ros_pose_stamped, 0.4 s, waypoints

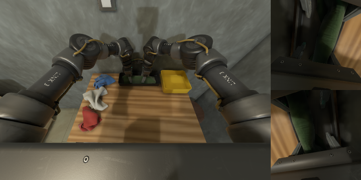R 638 -61 39, -3 18 -98, 100 -1 -4, 68. L 639 34 37, -5 -17 -98, -100 1 4, 68. Base. Head 0 55. Camera 122 0 603, 57 0 -82, 0 -100 0
right_pose: {position: {x: 0.6383, y: -0.0607, z: 0.0388}, orientation: {x: -0.709, y: -0.698, z: -0.052, w: 0.078}}
right_gripper: {position: 0.0677}
left_pose: {position: {x: 0.6390, y: 0.0337, z: 0.0374}, orientation: {x: 0.701, y: -0.708, z: 0.044, w: 0.075}}
left_gripper: {position: 0.0676}
base: {forward: 0.0000, left: 0.0000, turn_left: 0.000}
head: {pan: 0.001, tilt: 0.961}

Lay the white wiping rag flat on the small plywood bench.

right_pose: {position: {x: 0.6389, y: -0.0607, z: 0.0388}, orientation: {x: -0.709, y: -0.699, z: -0.054, w: 0.075}}
left_pose: {position: {x: 0.6401, y: 0.0344, z: 0.0383}, orientation: {x: 0.701, y: -0.708, z: 0.046, w: 0.073}}
base: {forward: 0.0002, left: 0.0000, turn_left: 0.000}
